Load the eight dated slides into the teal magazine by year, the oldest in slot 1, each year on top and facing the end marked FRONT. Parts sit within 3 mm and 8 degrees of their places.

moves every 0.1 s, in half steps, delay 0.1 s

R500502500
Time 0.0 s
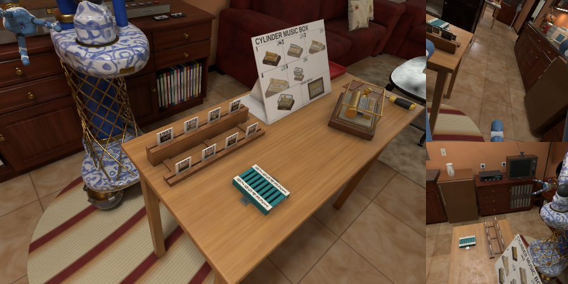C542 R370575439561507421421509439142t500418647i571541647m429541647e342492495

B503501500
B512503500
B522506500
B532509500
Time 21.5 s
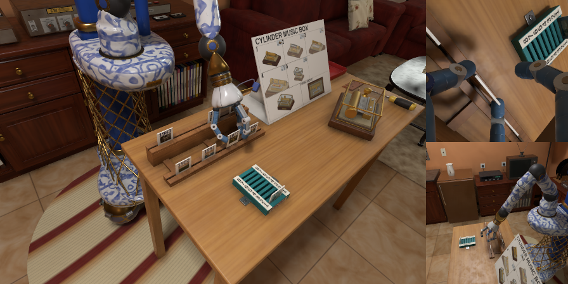C542 R528617391535583457458473413053t500464646i527516646m469519647e481501458

R539484428503500495500
R542494415504500493500
R541498413504500493500
R543500414503498495500
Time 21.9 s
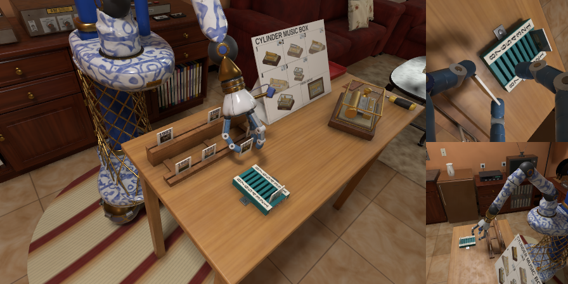C542 R536613375537583459458476413053t500464646i527516646m469519647e472503440

R544500412501498494500
R540502414502500492500
R538506418502500492500e477574430
R532512428501500494500
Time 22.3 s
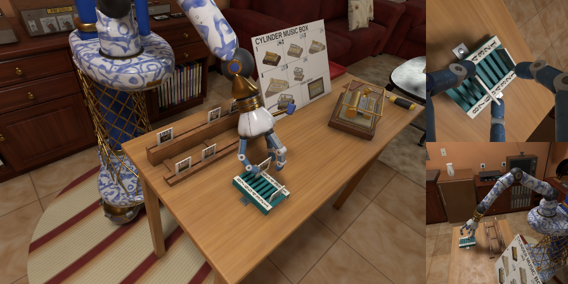C542 R546612357540583461457479412053t500464646i527516646m469519647e465515421

R523518446500500496500
R515520472
R507520488
R504512498
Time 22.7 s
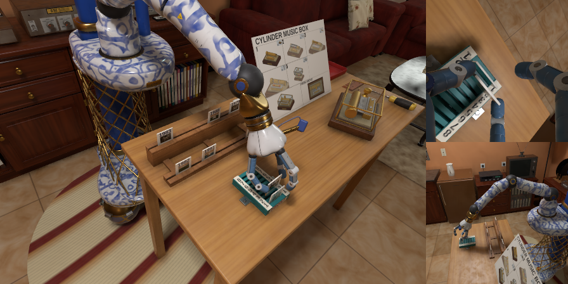C542 R550615347542583462457481412053t500464646i527516646m469519647e464529413

R502508501501500498500
hold
R500502500
hold
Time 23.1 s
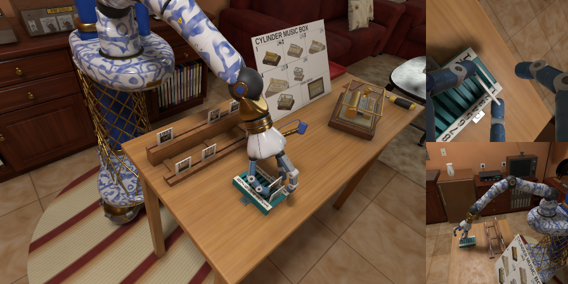C542 R550617347542582462457482412053t500464646i527516646m469519647e465530412

hold
R502502501
hold
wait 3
R498506499
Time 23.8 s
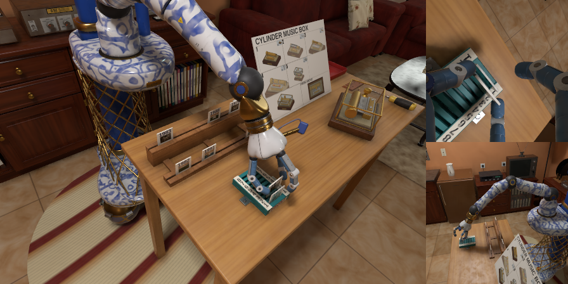C542 R551616347542582462457482412053t500464646i527516646m469519647e465530412

R498510499
R497510498
R497506498
R497504498
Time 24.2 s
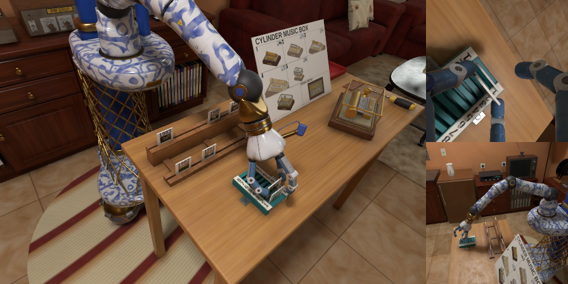C542 R550618347542582462457482412053t500464646i527516646m469519647e465531412

R497506501499500502500
R501510503497500505500
R504512505494500506500
R505512503493500508500
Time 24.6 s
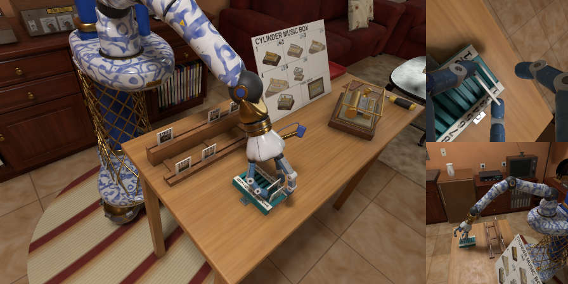C542 R550619347541583461457479412053t500464646i527516646m469519647e466531413

R505510503493500508500
R504512505
R502514504498500503500
R502512501498500503500
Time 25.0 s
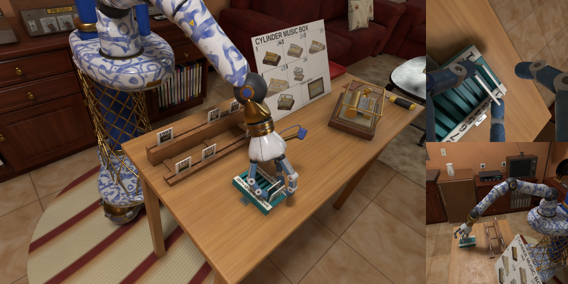C542 R551621347537583458458474413053t500464646i527516646m469519647e470532415

R502508501
hold
Rm502495499
hold
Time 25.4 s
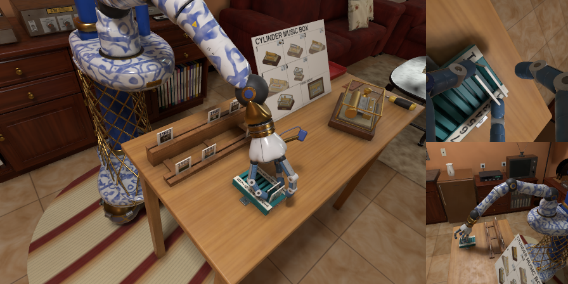C542 R551622347536583457459473413053t500464646i527516646m469519647e471533416

Rt500502500m502496499
Rt500501500m501499500
Rt500499500i501500500m500501500
Rt500499500i501501500m499501500
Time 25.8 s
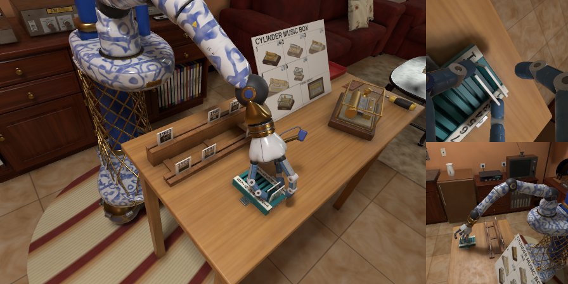C542 R551622347536583457459473413053t500464646i527516646m469519647e471533416

Rt500498500i502501500m498501500
Rt500497500i503502500m498501500
Rt500498500
Ri504502500m499500500
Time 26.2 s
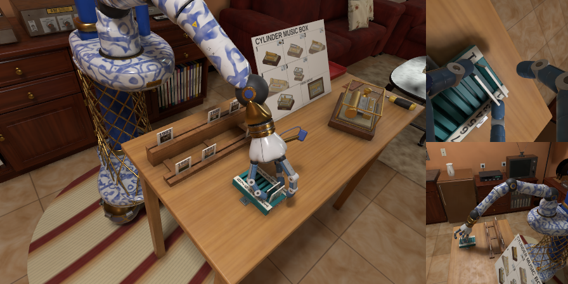C542 R551622347536583457459473413059t500461646i530517646m467521647e471533416

Rt500498500i505503501m498500500
R500494500t500495500i507504501m495501500
R499484502
R496470514
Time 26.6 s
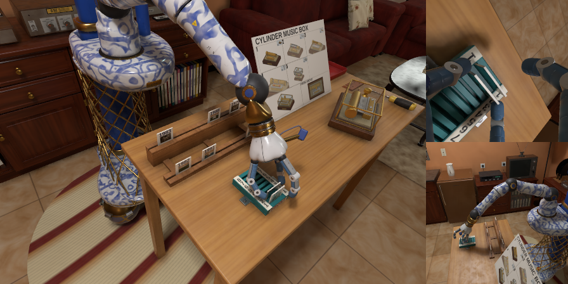C542 R551621348536583457459473413067t500458646i536521647m464521647e471532416

R493458531
R486462557
R480470579502500501500
R479478593e496422556
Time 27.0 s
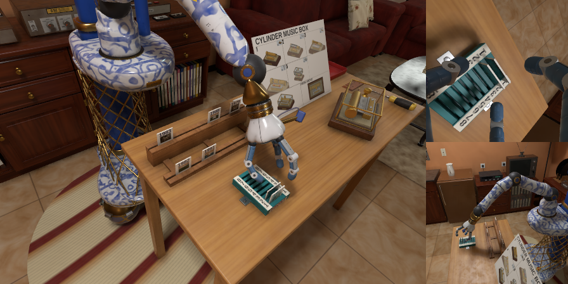C542 R549614354536582457458473413071t500456646i537522647m462522647e470521421

R478486599e503428565
R477490600502498501500e508434575
R476490602
R474490601503500502500
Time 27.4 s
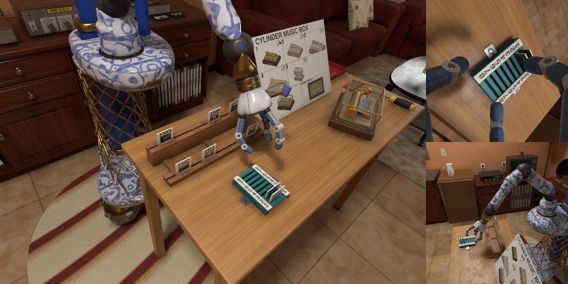C542 R543609378537582457459474413071t500456646i538522647m462522647e472505436

R475490599
R475490599
R475492599
R475492599
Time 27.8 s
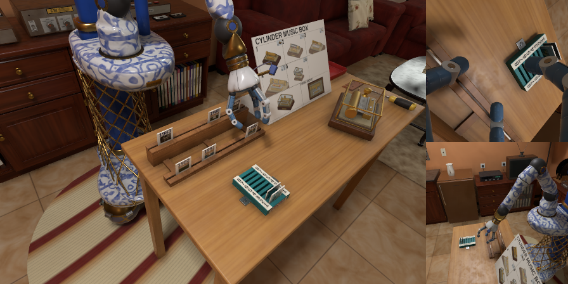C542 R537606399537583459459475412071t500456646i538522647m462522647e474496457

R476492598
R478496590
R481500577
R487504553
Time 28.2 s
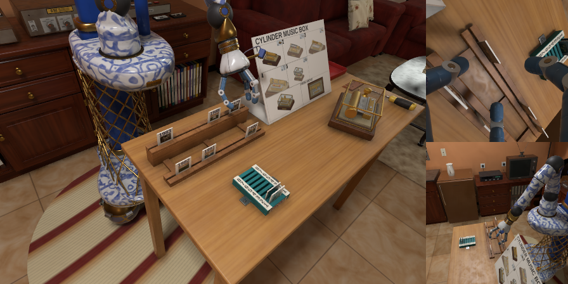C542 R532604419537583459459476412071t500456646i538522647m462522647e473491478

R492504533
R496504514
R500504504
hold
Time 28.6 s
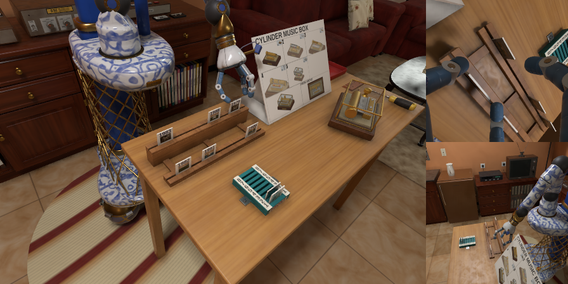C542 R530605426537584459458475412071t500456646i538522647m462522647e472490486

R500502500
R498502499
R497510498498500503500
R495518497497502505500
R495526497498502503500
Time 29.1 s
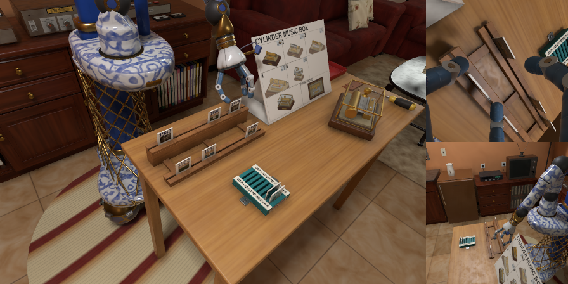C542 R530606425536584459459474413071t500456646i538522647m462522647e473491487

R497530498499500502500t500502500i498499500m502499500
R498526499t500503500i496497499m504498499
R500518500t500502500i499499500m502499500
Rt500503500i496498500m504498500
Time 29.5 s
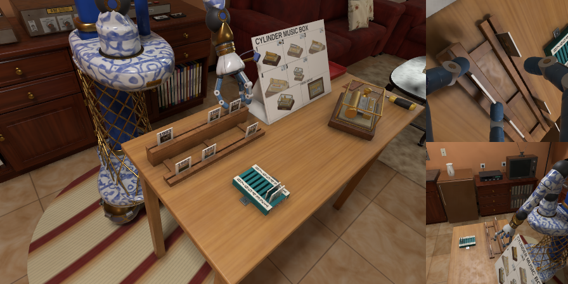C542 R529610425534584458459473413070t500457646i537521647m463521647e478495489

Rt500501500i501501500m500501500
Rt500499500m499501500
Rt500499500
Rt500503500i497498500m502498500
Rt500505500m504497500
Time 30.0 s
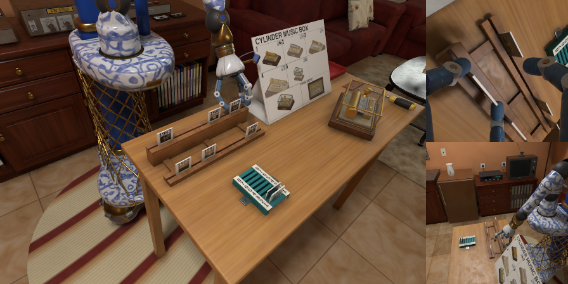C542 R529612425534584457459473413067t500459646i536521646m465521646e479496490

Rt500505500i496498500
Rt500505500i496498500m504498500
Rt500502499
Rt500502499i497498499m504498499
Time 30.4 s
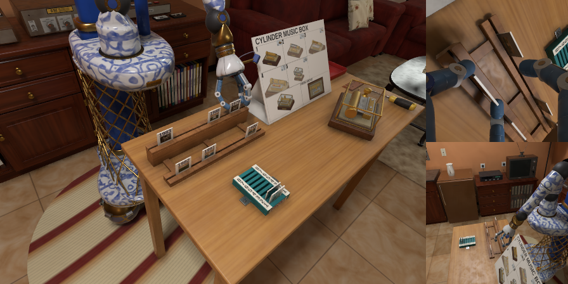C542 R529612425534584457459473413057t500464647i531518646m468519647e478496490

Rt500503499i497498499m505496499
Rm504496499
hold
hold
R500494500
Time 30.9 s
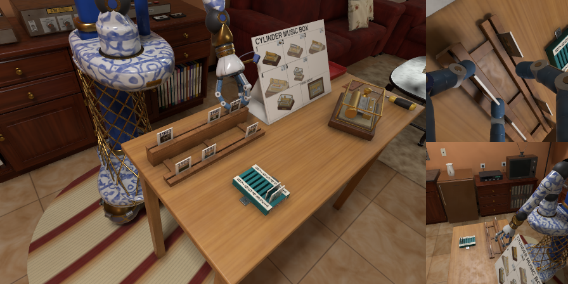C542 R529612425534584457459473413053t500464646i528516646m470519646e479496490

R499482497
R503470483501500498500
R507464465
R513474436502500497500
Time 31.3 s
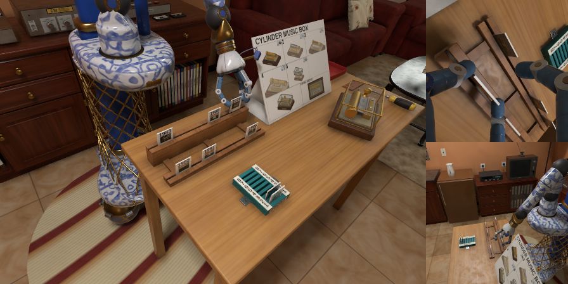C542 R530608424534584458459473413053t500464646i528516646m470519646e475493486

R521490412
R525502401504500498500m502496499
R524506398505500496500e480514375
R523510397503500495500e477524383
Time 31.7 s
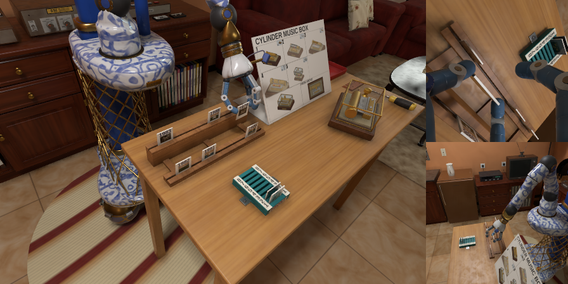C542 R533604409535584458458474413053t500464646i528516646m470519646e472492466

R523512400501500494500e476532392
R523514400501498494500e476538397
R522514399503498495500
R522516399503500495500
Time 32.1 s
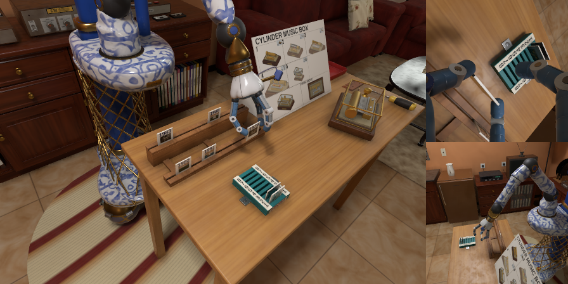C542 R540606384537583460458477412053t500464646i528516646m469518646e468499442

R522518399501500494500
R524520402
R523524408500500496500
R517532426
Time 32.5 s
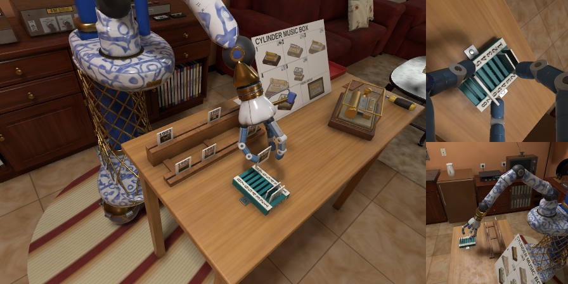C542 R544608365539583461457479412053t500464646i528516646m469518646e464513422

R512536446500500496500
R508532472
R503526490
R502516501
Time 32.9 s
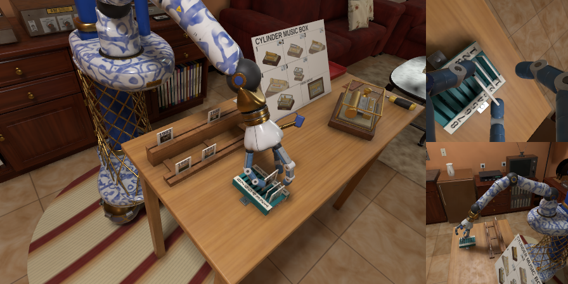C542 R548615349541583462457481412053t500464646i528516646m469518646e464526414

hold
hold
hold
R500504500
R500508500503500499500
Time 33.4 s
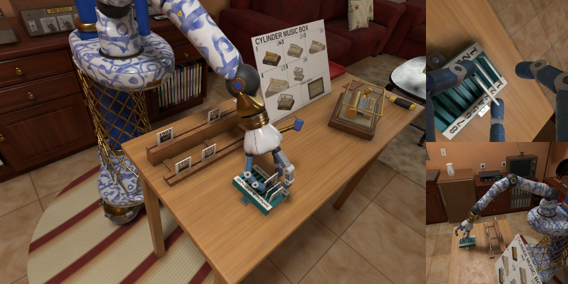C542 R548616349541583462457481412053t500464646i528516646m469518646e464527414

R498510499
R497510498
R498508499
R497506498
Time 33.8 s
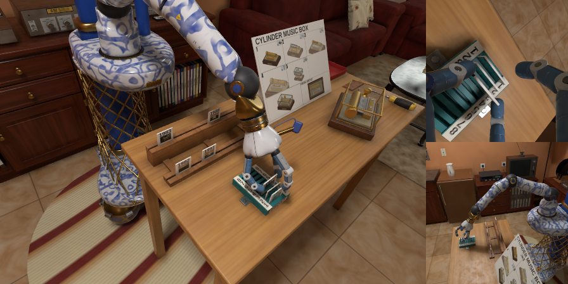C542 R548618349541583463457482412053t500464646i528516646m469518646e464528413

R498506499498500503500
R501508503494500506500
R504510505493500508500
R504512505495500509500
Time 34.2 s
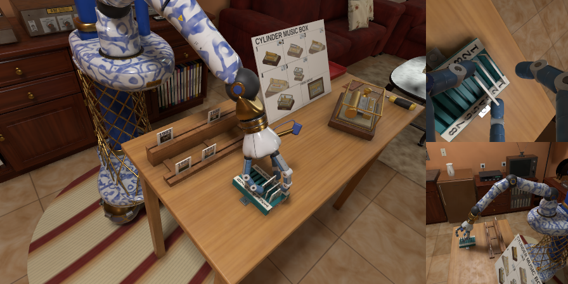C542 R548619349540583462457480412053t500464646i528516646m469518646e466528414

R504514505496500507500
R505512503495500504500
R502510501495500504500
R502512501
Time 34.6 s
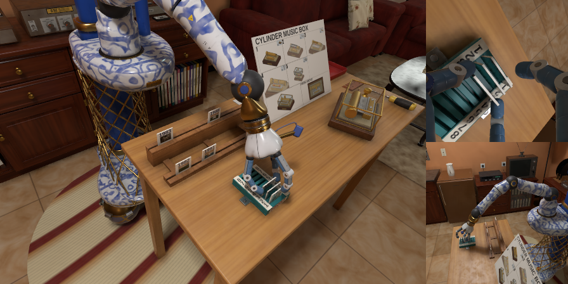C542 R549621350536583458458474413053t500464646i528516646m469518646e470529416

hold
hold
hold
hold
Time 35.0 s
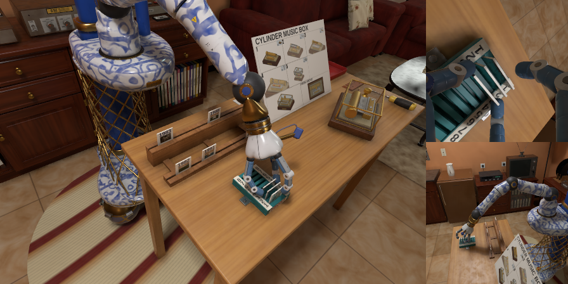C542 R549622350535583457459473413053t500464646i528516646m469518646e471530417

hold
R499504502
hold
hold
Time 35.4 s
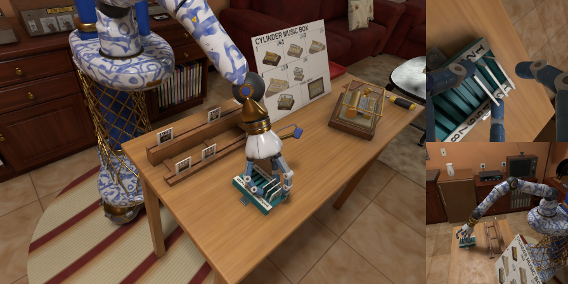C542 R549623350535583457459473413053t500464646i528516646m469518646e471529417

R500502500
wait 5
Rt500502500m501498500
Rt500499500m501500500
Ri501501500m499500500
Rt500498500i502501500m498501500
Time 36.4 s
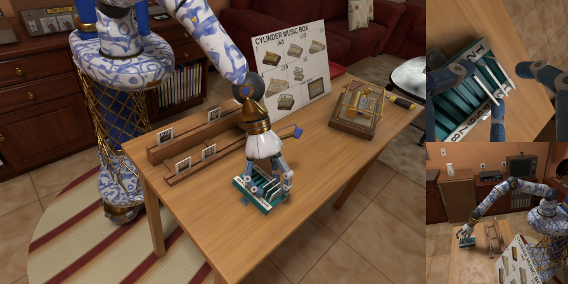C542 R549622350535583457459473413054t500463646i528516646m469519646e471529417

Rt500498500i503502500m497501500
Ri502501500
Ri503502500m499500500
Ri503502501m499500500
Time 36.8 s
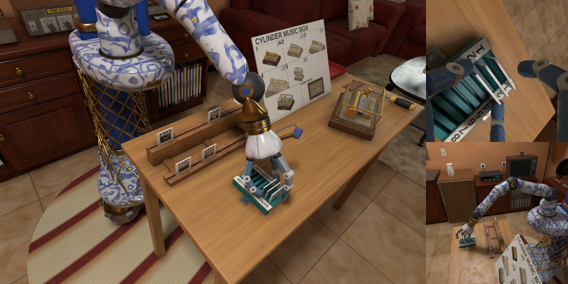C542 R549623350535583457459473413059t500461646i530518646m467520646e471529417

R501498498t500495500i507504501m495502500
R500488500
R492478502
R478466505
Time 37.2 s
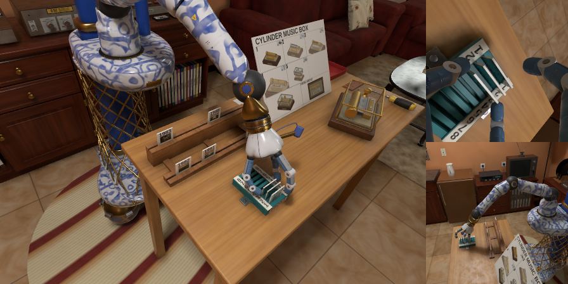C542 R549621350535583457459473413068t500458646i536521647m464521646e471529417

R456466511
R432474520
R416486526
R406496527
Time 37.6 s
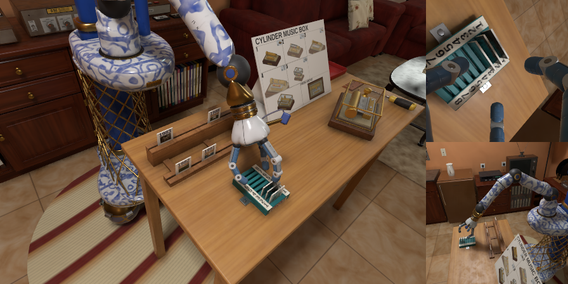C542 R537614353535583457459472413071t500456646i537522647m462522646e465517420

R404502528
R405504529
R405504529
R404506528
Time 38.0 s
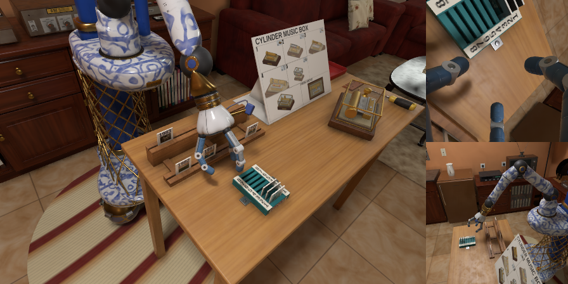C542 R516614359535583457458472413071t500456646i537522647m462522646e458505426

R410508525501498503500
R420510524
R438510518e487482513
R459508513500500500500e494488510
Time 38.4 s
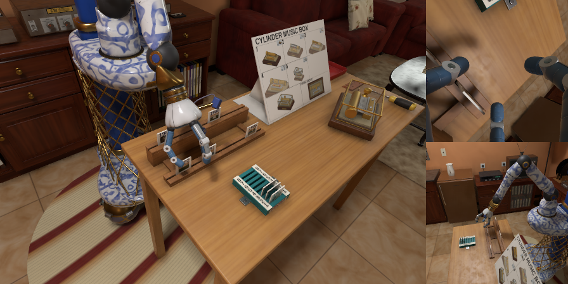C542 R499614364535583457459472413071t500456646i537522647m462522646e453498430

R479508508e494494506
hold
hold
R500502500
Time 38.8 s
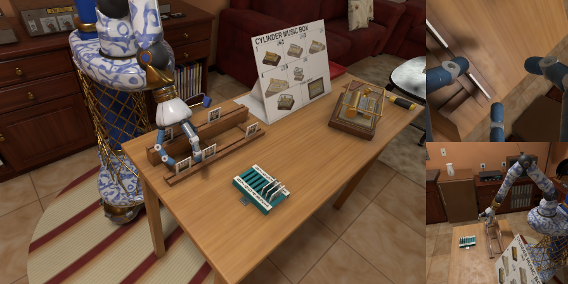C542 R493615365535583457459472413071t500456646i537522647m462522646e453497431

hold
R498506499
R496514495500502500500
R496522495
R498526496
